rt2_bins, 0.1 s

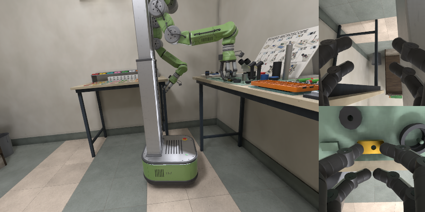R 392 -252 848, 0 0 -100, 17 -99 0, 19, tips 18 -17 146, 18 18 147, -18 9 144, -18 -9 144. L -11 204 733, -67 7 -74, -10 -99 0, 49, tips 18 33 147, 18 -33 146, -18 -33 146, -18 33 146. Base. Camera 87 -1176 943, -12 96 -26, 99 10 -8

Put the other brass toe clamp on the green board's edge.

0 128 128 131 128 128 128 247 128 128 128 128 128 128 128 128 128 128 128 128 128 128 128 128 128 128 154 128 128 128 128 128 128 128 128 128 128 128 128 128 128 128
